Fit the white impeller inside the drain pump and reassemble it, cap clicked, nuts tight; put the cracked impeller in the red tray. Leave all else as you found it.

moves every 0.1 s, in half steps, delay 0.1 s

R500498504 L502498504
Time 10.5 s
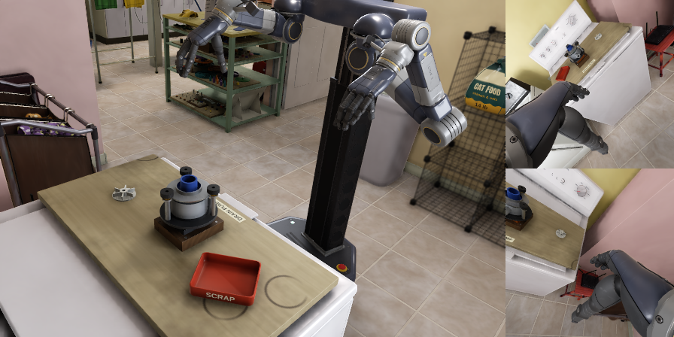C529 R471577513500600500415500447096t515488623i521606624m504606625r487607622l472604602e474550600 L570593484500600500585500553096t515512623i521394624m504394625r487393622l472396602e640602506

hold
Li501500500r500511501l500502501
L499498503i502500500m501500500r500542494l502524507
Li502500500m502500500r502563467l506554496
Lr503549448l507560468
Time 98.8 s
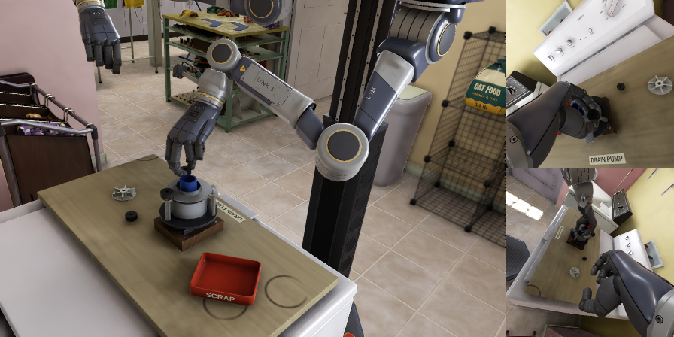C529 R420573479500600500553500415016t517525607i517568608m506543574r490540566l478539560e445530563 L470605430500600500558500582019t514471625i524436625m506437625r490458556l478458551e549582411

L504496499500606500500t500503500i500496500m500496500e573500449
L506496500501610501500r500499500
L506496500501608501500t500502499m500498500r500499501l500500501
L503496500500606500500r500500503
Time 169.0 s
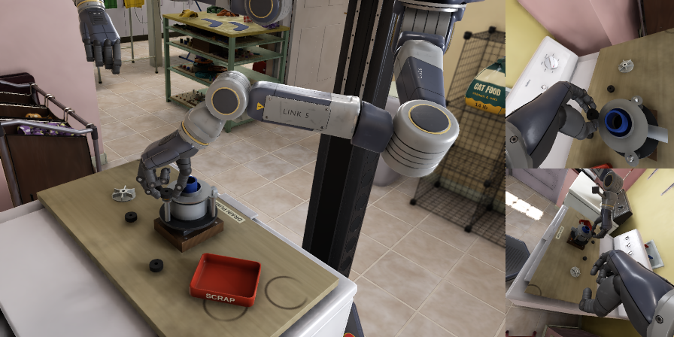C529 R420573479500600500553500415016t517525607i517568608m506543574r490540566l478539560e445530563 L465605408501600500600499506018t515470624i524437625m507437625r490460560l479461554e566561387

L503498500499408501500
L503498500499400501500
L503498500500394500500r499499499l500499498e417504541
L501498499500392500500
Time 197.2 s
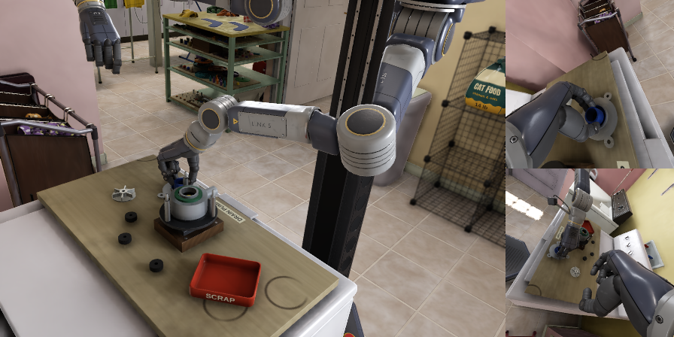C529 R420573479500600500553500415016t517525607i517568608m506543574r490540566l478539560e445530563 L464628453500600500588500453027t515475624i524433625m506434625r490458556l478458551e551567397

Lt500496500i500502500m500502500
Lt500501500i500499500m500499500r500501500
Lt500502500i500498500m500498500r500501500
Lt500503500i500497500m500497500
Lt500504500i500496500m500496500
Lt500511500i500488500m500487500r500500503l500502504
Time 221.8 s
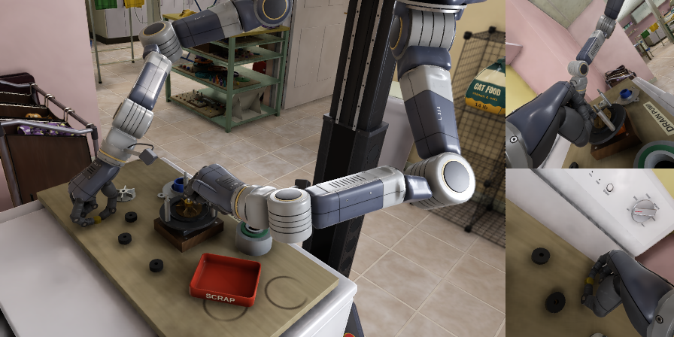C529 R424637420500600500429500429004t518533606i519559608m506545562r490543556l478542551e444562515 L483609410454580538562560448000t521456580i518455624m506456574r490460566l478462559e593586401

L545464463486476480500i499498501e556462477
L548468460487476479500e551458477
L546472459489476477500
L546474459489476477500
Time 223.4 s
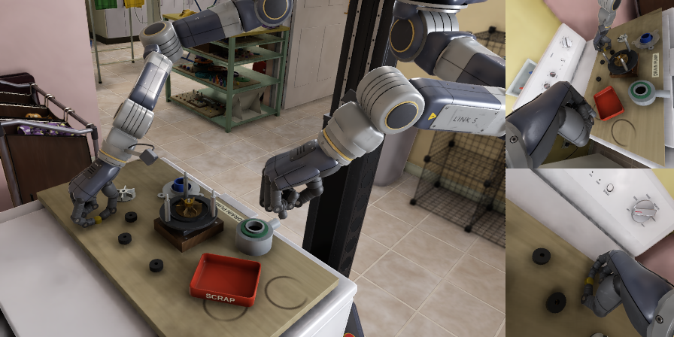C529 R424637420500600500429500429004t518533606i520559608m506545562r490543556l478542551e444562515 L517593377500600499600500491000t521456580i517452624m506456574r490460566l478462559e618552389

Lt500500502i500497501
Lt499502518i498483504
Lt496519538i497462503
Lt495542540i498452499
Lt495551522i500461495l501499500
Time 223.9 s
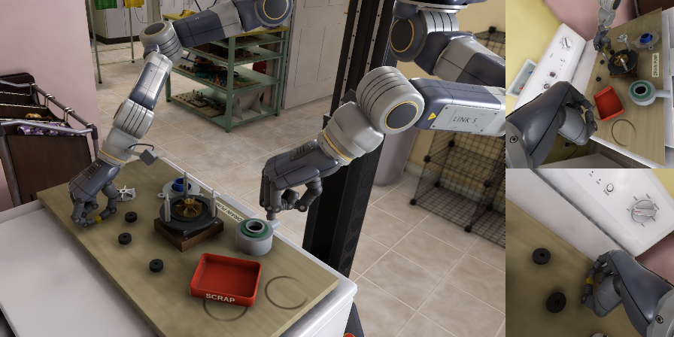C529 R424637420500600500429500429004t518533606i520559608m506545562r490543556l478542551e444562515 L517593377500600499600500491022t518474619i514418629m506456574r490460566l478462559e618552389

Lt498536505
Lt499517498
Lt500507498
Lt500503499
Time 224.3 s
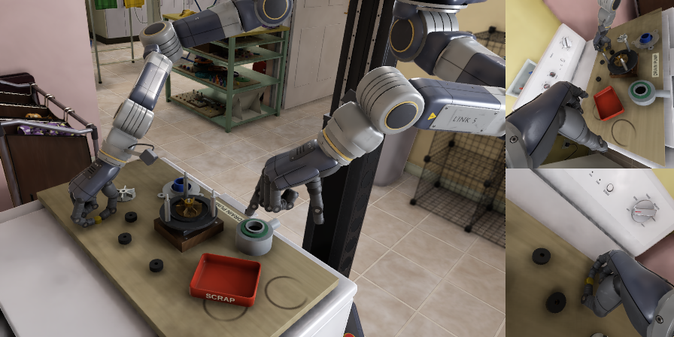C529 R424637420500600500429500429004t518533606i520559608m506545562r490543556l478542551e444562515 L517593377500600499600500491069t515511623i515398625m506456574r490460566l479461559e618552389

hold
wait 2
Rt501505498i500492496 Lt500492502i500503501
Rt500502499i500497498 Lt500484501i500511500
Rt500499500i501500500 Lt500484498
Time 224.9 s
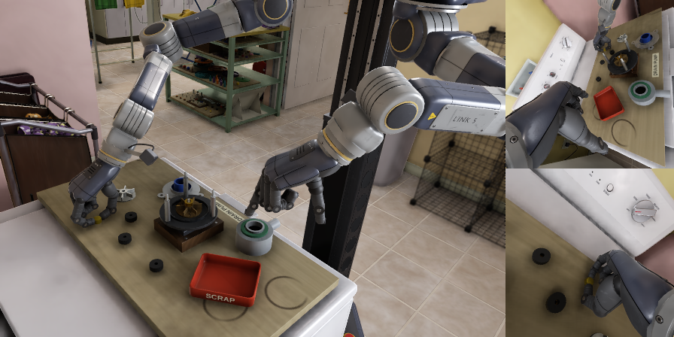C529 R424637420500600500429500429004t518533606i519559608m506545562r490543556l478542551e444562515 L517593377500600500600500491065t515508624i515401626m506456574r490460566l479461559e618552389

Rt500498500i501502500 Lt500489494i500509495
Rt500496500i500503500 Lt500490488i500511485
Rt500495502i500504500 Lt501490485i501511483
Rt499493500i499508500m500499505r500500503l500500502 Lt501488488i501509488
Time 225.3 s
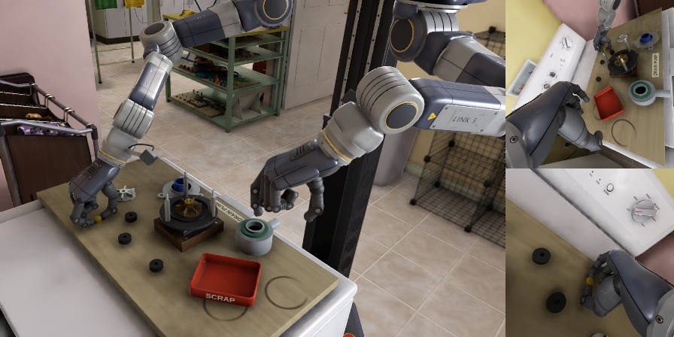C529 R424637420500600500429500429009t518530606i519562608m506545562r490543556l478542551e444562515 L517593377500600500600500491037t516489615i515419615m506456574r490460566l479461559e618552389

Rt499496500m500499506r500498506l501498505 Lt501488494i501510496
Rt499498499i499504500m500500506r500499503l501496504 Lt500492498i501509499
Ri499502500m500500506r500498505l501498504 Lt500497499i500500499m500500499r500500499
Ri498501500m500499505r500499504l500500503 Lt499503500i500502500m500501500
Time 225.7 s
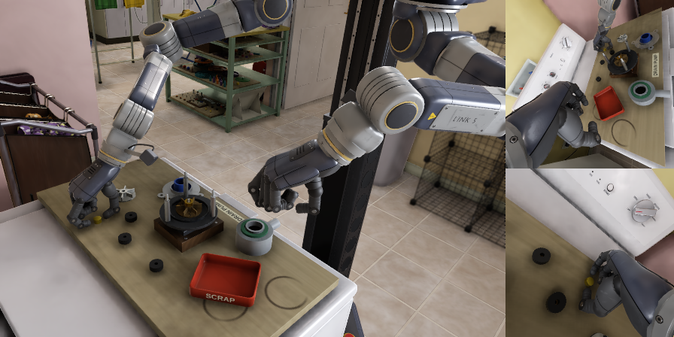C529 R424637420500600500429500429017t517525606i518569608m506545569r490542561l479539556e444562515 L517593377500600499600500491018t517476606i517430608m506456574r490460566l479461559e618552389

Rm500499504r500499504l500501503 Lt500501500
Rl500500502 Lt500499500
Rr500500502 Lt501497500i500501500
Rr500500501 Lt501497500i501504499m500499499l500500499
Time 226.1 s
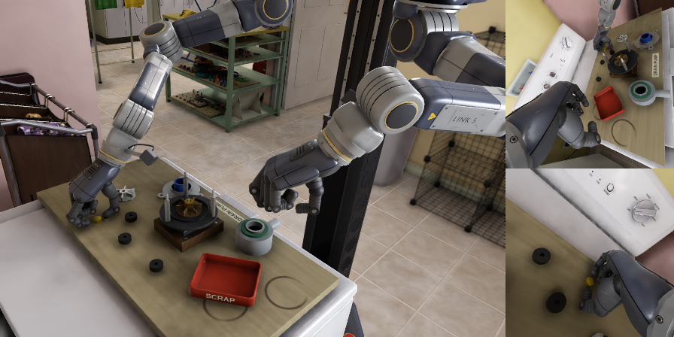C529 R424637420500600500429500429016t517525606i517569608m506543574r490540565l478539559e444562515 L517593377500600499600500491018t516477606i517431608m506457574r490460566l479461559e618552389

Ri499499499 Lt500499500i500501500m500499500l501500500
Ri500499500 Lt500498499i500502499
R503486503 Lt500499500i500499500l500500501
R506468503500498500500
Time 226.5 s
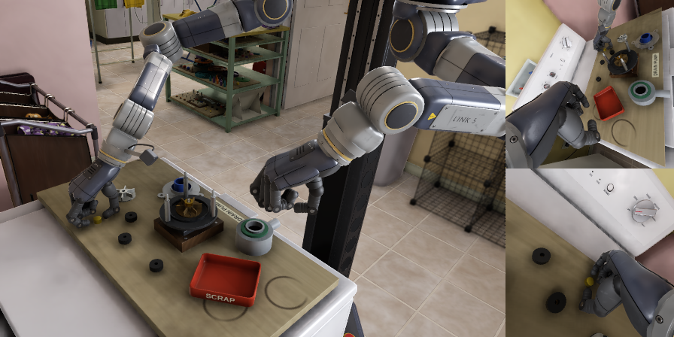C529 R424637420500600500429500429016t517525606i517569608m506543574r490540566l478539559e443562516 L517593377500600500600500491015t517474606i517433607m506456574r490460566l479461559e618552389

R518452501500492500500
R538442498500486500500
R558436498500482500500e487466507
R569434498500480500500e489464503
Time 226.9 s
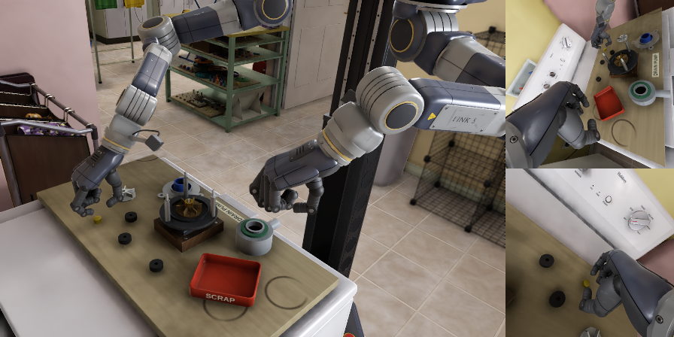C529 R430626420500600500435500424016t517525606i517569608m506543574r490540566l478539559e441556518 L517593377500600500600500491015t517474606i518433607m506456574r490460566l478461560e618552389

R575436498500480500500e492470500
R579440497501480499500e493472496
R583446495500478497500e496474487
R585450494499478499500
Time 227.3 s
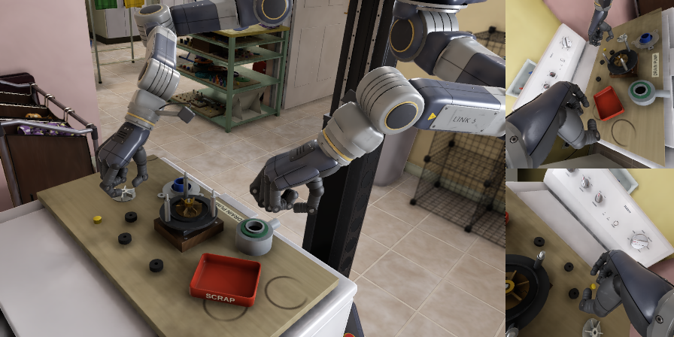C529 R447612419500600500447500415016t517525606i517569608m506543574r490540566l478539559e439550517 L517593377500600500600500491015t517474606i518433607m506456574r490460566l478461560e618552389

R589462495500478500500
R592476495500478500500
R579506497500480500500e507506473
R561538498501482499500e508516477
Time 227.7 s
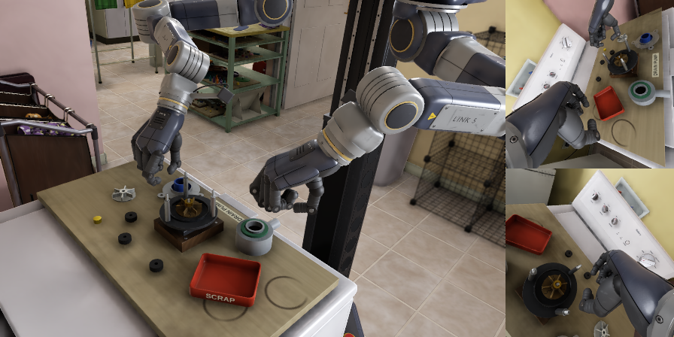C529 R466605417500600499462499407016t517525606i517569608m506543574r490540566l478539559e440549512 L517593377500600500600500491015t517474606i518433607m506456574r490460566l478461560e618552389

R537546500501486499500e508522486
R514538503500492500500e506520497
R503520503499496499500
R500506503499498499500
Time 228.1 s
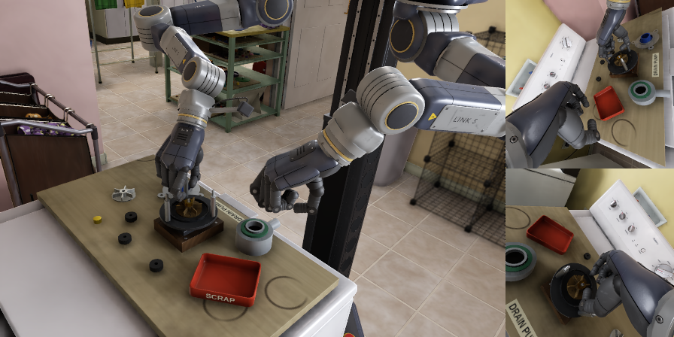C529 R473614417500600500471500404016t517525606i517569608m506543574r490540566l478539559e441552511 L517593377500600500600500491015t517474606i518433607m506456574r490460566l478461560e618552389

hold
hold
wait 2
R501496504
hold
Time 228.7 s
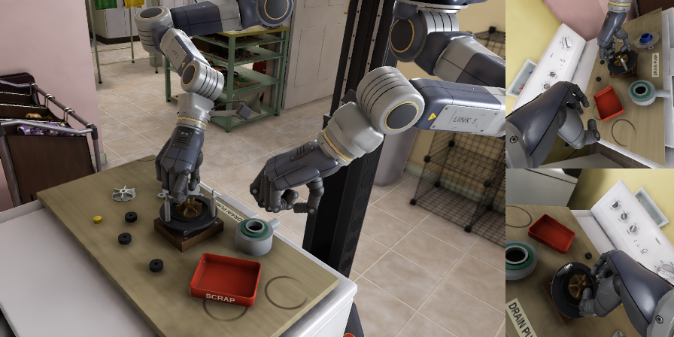C529 R473615417500600500471500404016t517525606i517569608m506543574r490540566l478539559e441552511 L517593377500600500600500491015t517474606i518433607m506456574r490460566l478461560e618552389

hold
hold
R503512503
R503524503
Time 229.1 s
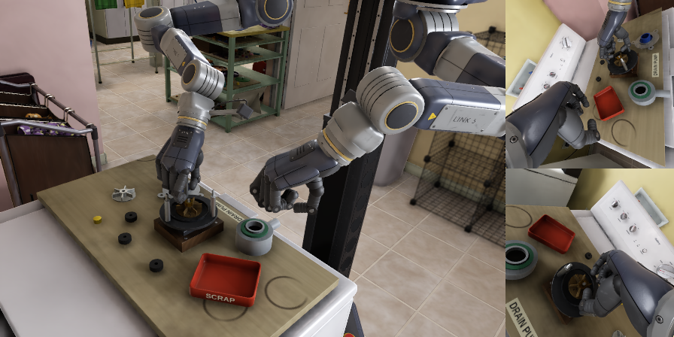C529 R473615417500600500471500404016t517525606i517569608m506543574r490540566l478539559e441553511 L517593377500600500600500491015t517474606i518433607m506456574r490460566l478461560e618552389

R501526501
R500522503
R501512504
hold
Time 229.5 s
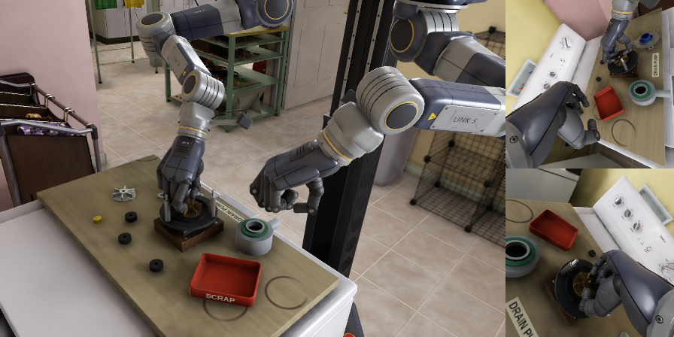C529 R473620417500600500471500404016t517525606i517569608m506543574r490540566l478539559e442556511 L517593377500600500600500491015t517474606i518433607m506456574r490460566l478461560e618552389

hold
R500500503t501505500i501495500
hold
Ri500495500
Ri500495500
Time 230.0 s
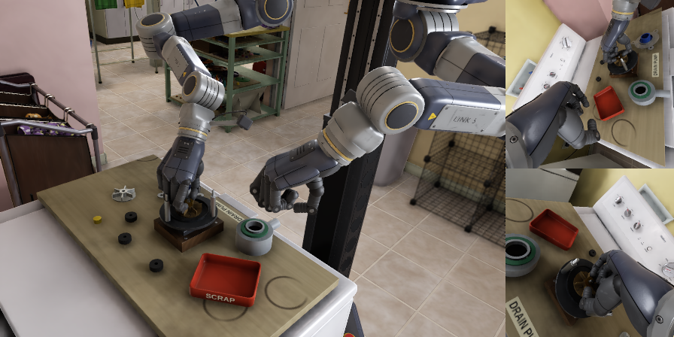C529 R473620417500600500471500404010t518529606i518564608m506543574r490540566l478539559e442556511 L517593377500600500600500491015t517474606i518433607m506456574r490460566l478461560e618552389

Rt500501500i501495500
Rt500502501i501495500
Rt500503501i500499500
hold
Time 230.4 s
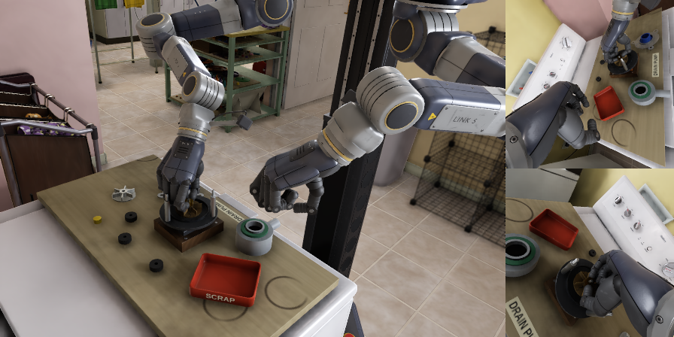C529 R473620417500600500471500404005t518531606i518560609m506543574r490540566l478539559e442556511 L517593377500600500600500491015t517474606i518433607m506456574r490460566l478461560e618552389

Rt500501499i500497498
Rt500503498i501494497m500500497r500500497l501500498
Ri501494497
Rt500504498i501494498m500500497r500500497l501500497
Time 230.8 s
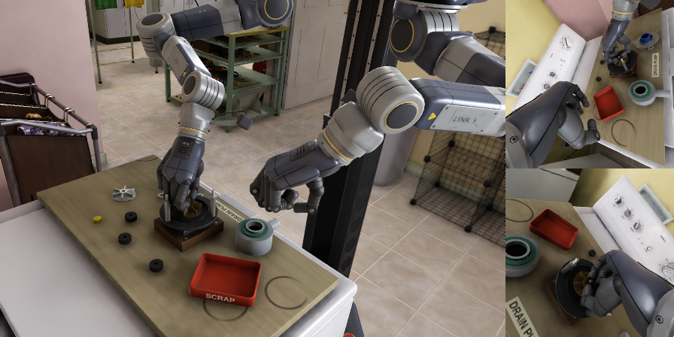C529 R473620417500600500471500404004t518532606i518559608m506543572r490540564l479539558e442556511 L517593377500600500600500491015t517474606i518433607m506456574r490460566l478461560e618552389

Rm500500497r500500497
Rm500500497r500500497l501500498
Rm500500497r500500497l500500498
R501492501m500500497r500500497l500500498 L500488503500498500500
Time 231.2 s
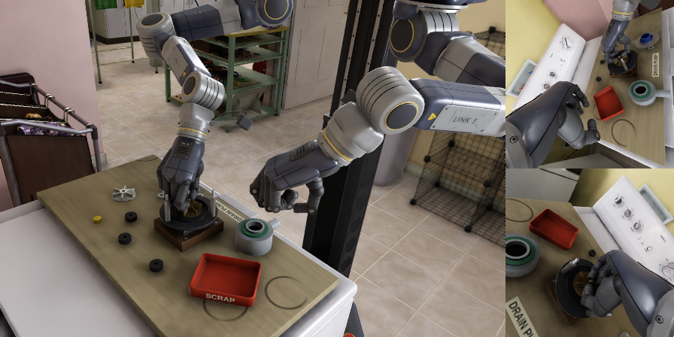C529 R473620417500600500471500404003t518533606i518559608m506544568r490540561l479539555e442556511 L517593377500600500600500491015t517474606i518433607m506456574r490460566l478461560e618552389

R501480501 L499470504500496500500
R500470503m500500497r500501498l500501498e494478497 L497446506500494500500
R500466506 L494422509500490500500
R492456514 L487410516500488500500e483440483
